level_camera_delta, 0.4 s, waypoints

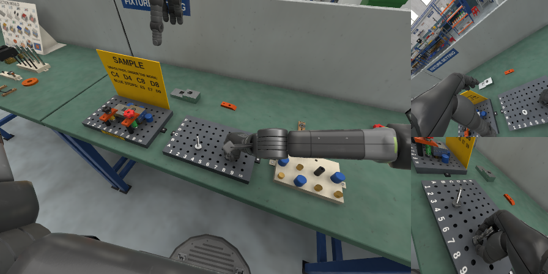R 81 504 324, -20 98 -5, -24 0 97, 6, tips 6 32 122, 18 63 125, 7 44 64, -10 42 57, -22 41 52. L -75 115 378, 0 100 0, -20 0 -98, 96, tips 15 12 123, 21 -106 124, 4 -106 125, -13 -107 122, -28 -104 102. Base. Head 12 50. Camera 544, 0 77 63, 100 0 0

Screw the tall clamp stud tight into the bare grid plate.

R503500502500507500494t521536482i505465481m500501499r499501499l500500500 L501500500500500500500 B500500500 E499500
